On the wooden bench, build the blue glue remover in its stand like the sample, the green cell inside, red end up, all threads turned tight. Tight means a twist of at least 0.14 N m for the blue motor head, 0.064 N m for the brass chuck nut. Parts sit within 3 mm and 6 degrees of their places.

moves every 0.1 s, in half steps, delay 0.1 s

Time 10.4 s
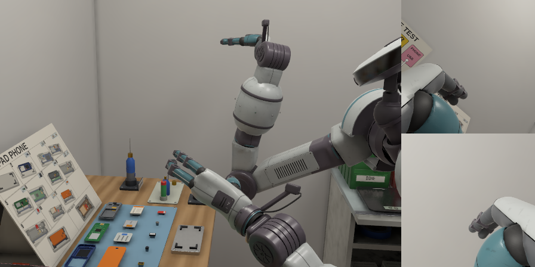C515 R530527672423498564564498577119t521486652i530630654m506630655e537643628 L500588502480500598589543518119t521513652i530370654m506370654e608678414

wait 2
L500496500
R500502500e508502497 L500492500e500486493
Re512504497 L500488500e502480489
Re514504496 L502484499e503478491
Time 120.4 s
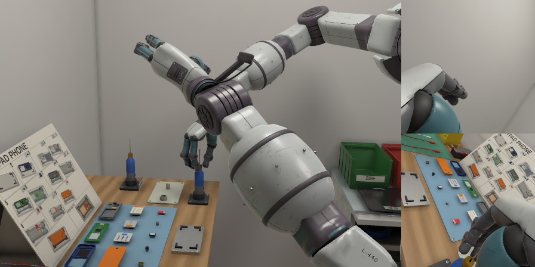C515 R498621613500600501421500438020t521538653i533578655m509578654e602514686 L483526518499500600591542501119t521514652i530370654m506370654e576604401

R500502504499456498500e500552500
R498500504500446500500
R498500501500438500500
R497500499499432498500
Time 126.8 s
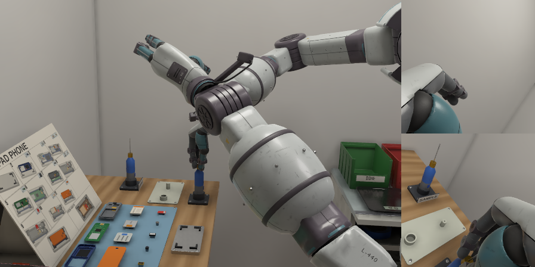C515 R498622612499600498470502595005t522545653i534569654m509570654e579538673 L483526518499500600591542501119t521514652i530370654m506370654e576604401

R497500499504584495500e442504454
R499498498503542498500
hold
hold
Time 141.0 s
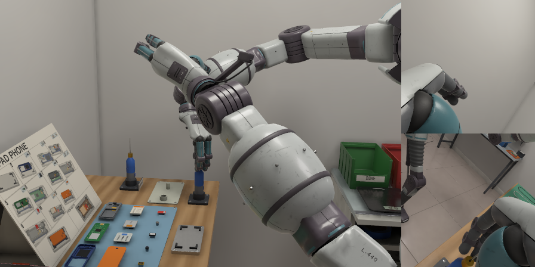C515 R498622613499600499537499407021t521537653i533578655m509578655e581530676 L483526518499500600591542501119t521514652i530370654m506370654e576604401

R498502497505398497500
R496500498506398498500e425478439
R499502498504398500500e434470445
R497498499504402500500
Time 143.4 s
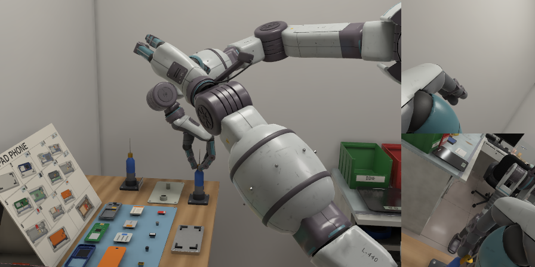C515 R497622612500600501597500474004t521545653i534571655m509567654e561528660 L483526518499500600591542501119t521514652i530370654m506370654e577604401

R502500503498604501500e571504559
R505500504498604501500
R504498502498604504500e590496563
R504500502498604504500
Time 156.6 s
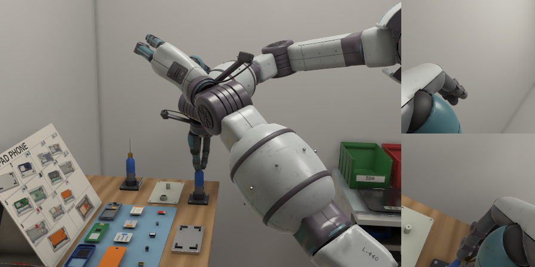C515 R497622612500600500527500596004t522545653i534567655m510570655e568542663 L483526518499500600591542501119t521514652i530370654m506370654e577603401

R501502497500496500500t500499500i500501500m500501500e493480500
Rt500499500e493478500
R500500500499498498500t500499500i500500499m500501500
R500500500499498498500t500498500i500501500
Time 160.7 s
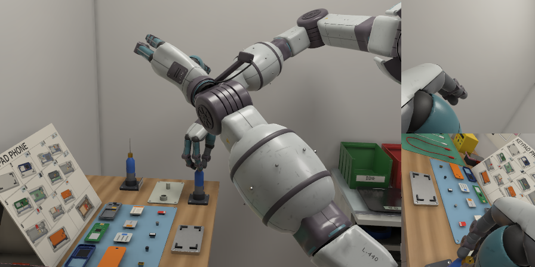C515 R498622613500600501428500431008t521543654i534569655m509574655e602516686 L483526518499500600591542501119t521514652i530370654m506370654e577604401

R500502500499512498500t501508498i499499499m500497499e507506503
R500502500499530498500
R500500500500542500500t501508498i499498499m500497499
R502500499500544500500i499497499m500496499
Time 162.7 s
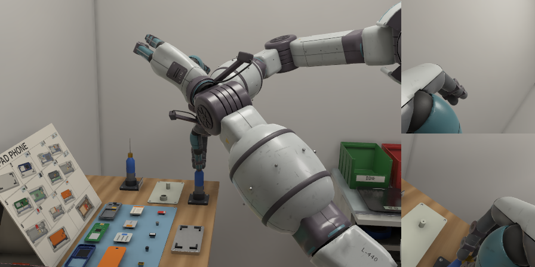C515 R497622612499600498512502599003t520546653i534566654m508572654e570538666 L482526518499500600591543501119t521514652i530370654m506370654e576603401

hold
hold
hold
R504502500
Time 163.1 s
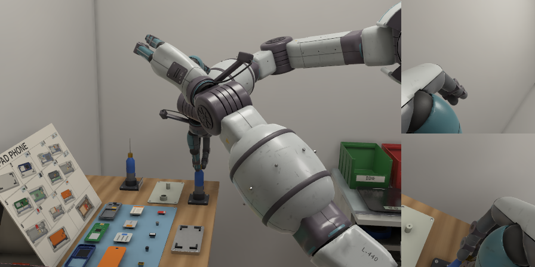C515 R497622612500600500527500596003t521546653i534566654m508573654e566539663 L483526518499500600591542501119t521514652i530370654m506370654e577603401

Rt502509497i499499499
Rt501504499m500496499
Rt500499500i500500501m500500501
Ri500501500m500501500
Ri500501500
Rt500499500i500502500m500501499
Ri500502500m500502500
Rt500494500i500507501m500506500
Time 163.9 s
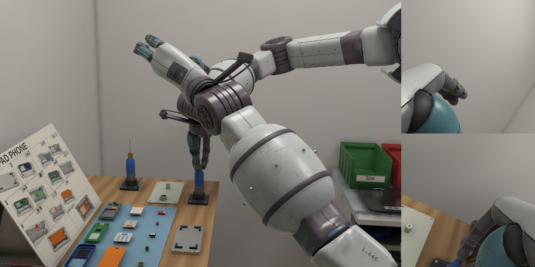C515 R497622612500600500527500596006t521544653i534567654m508575655e566539663 L483526518499500600591542501119t521514652i530370654m506370654e577603401

Rt500491500i501514500m500509500
Rt500489500i501518500m500510500
Rt500488500i499518500m500511500
Rt500488500i499512500m501511500
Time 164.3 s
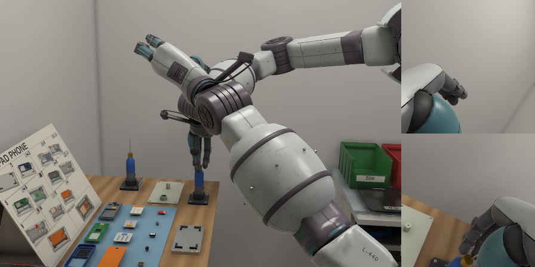C515 R498622612501600500527500596025t521536653i535580654m508583655e567539663 L483526518499500600591543501119t521514652i530370654m506370654e577603401

Rt501490500i499507500m501509500
Rm500505500
Rm500501500
Rm500499500
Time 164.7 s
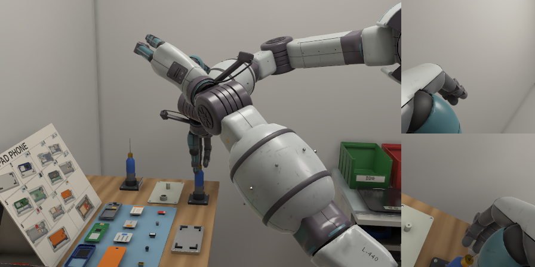C515 R497622612501600499527500596049t521524653i534593654m509594655e567539663 L483526518499500600591543501119t521514652i530370654m506370654e577603401

Rt500499500
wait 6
R500492500
R500482500e498478504
R500466500e495458503
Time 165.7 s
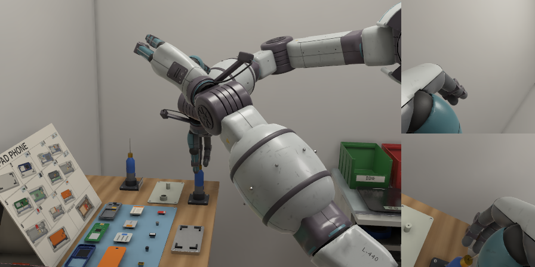C515 R497621612500600499527501596050t522523653i534593654m509594655e567539663 L483526518499500600591542501119t521514652i530370654m506370654e577603401

R500454500e493446504
R499434498e492424503
R500420500e493402500
R503412501500494500500e500388500
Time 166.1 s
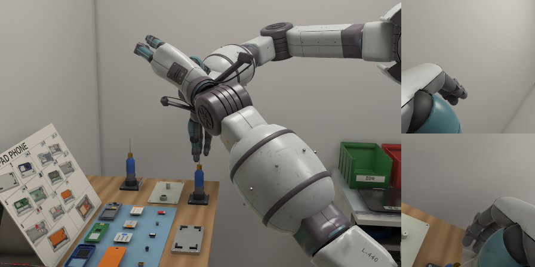C515 R498610612500600499527501596050t522523653i534593654m509594655e565527664 L483526518499500600591542501119t521514652i530370654m506370654e577604401

R515428505500488500500e510398505
R523448509499480498500e523426514
R525462510499470498500e533458522
R526472512500466500500e542476528
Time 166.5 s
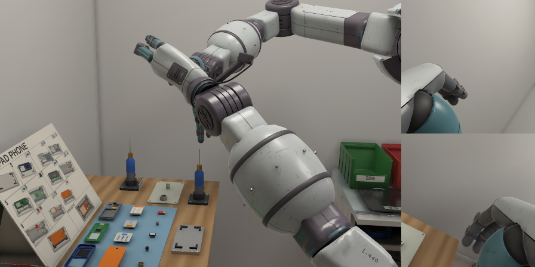C515 R501595613500600499515501599050t522523653i534593654m509594655e568506666 L483526518499500600591542501119t521514652i530370654m506370654e577604401

R532480513500466500500e547486532
R532478513500466500500e549488533
R534480512500466500500e552492533
R532478513500466500500e558490534
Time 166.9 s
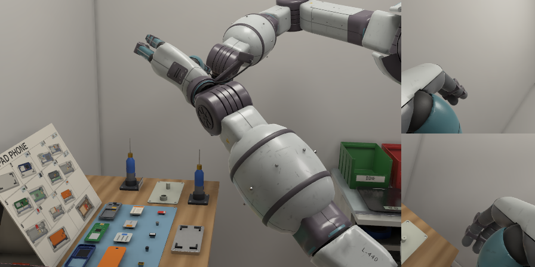C515 R508591616500600500489500599050t522523653i534593654m509594655e578502672 L483526518499500600591542501119t521514652i530370654m506370654e576604401

R532478513500466500500
R529480512498468501500
R529482512498472501500
R520486509500480500500
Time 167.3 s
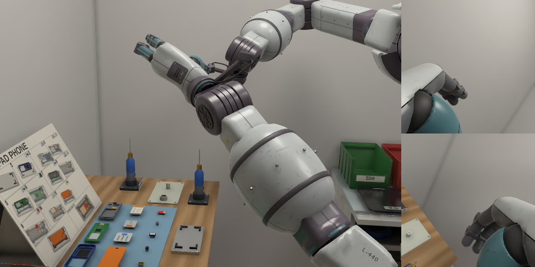C515 R514586619500600500465500594050t522523653i534593654m509594655e591501680 L483526518499500600591542501119t521514652i530370654m506370654e576604401

R508494502
hold
hold
hold
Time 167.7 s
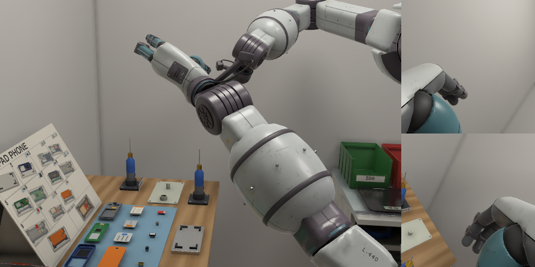C515 R516585619500600500459500591050t522523653i534593654m509594655e596501682 L483526518499500600591542501119t521514652i530370654m506370654e576604401

R501500502
hold
R502500503
hold
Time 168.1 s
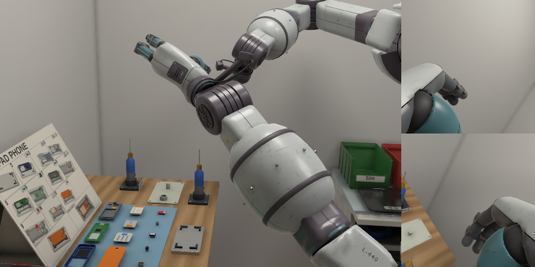C515 R516585619500600500459500591050t522523653i534593654m509594655e596501682 L483526518499500600590543501119t521514652i530370654m506370654e576604401

hold
hold
hold
hold
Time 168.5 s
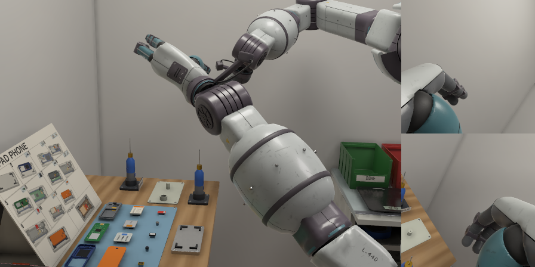C515 R516585620500600500459500591050t522523653i534593654m509594655e597501683 L483526518499500600591542501119t521514652i530370654m506370654e576604401

hold
hold
hold
hold
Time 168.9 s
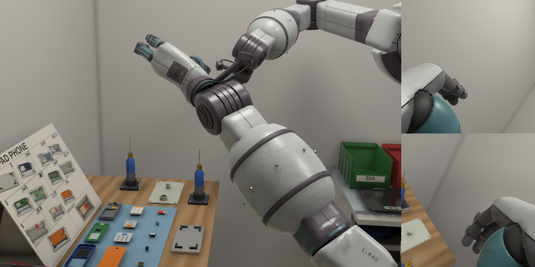C515 R516585620500600500459500591050t522523653i534593654m509594655e597501683 L483526518499500600591542501119t521514652i530370654m506370654e576604401

done
